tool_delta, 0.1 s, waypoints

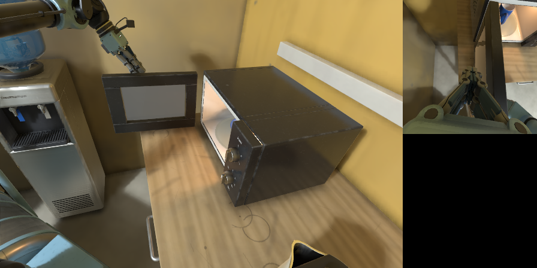R -228 333 791, 53 85 3, 6 0 -100, 0. Camera 590, 4 63 78, 100 -6 0

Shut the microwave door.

R495500509500500500500
